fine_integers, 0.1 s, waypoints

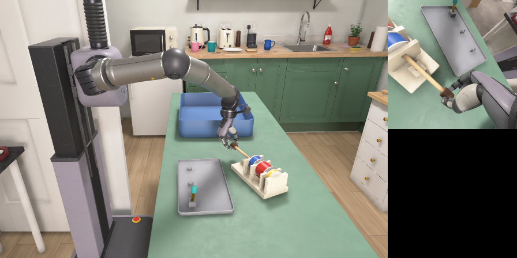R 553 -99 64, 51 5 -86, -80 -34 -49, 7, tips 13 26 104, 13 54 105, 5 38 53, -8 35 47. Base. Camera 385 -1049 583, 1 90 -43, 100 -2 -1
55344,-9943,6368,-22545,15504,-5772,691,1259,2609,10388,1272,5363,10473,544,3756,5321,-834,3519,4699,0,0,0

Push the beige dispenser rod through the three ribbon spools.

57316,-14426,6358,-22536,15518,-5781,0,1590,5146,9294,1787,2867,9382,543,3759,5314,-832,3522,4691,-11,-4,2
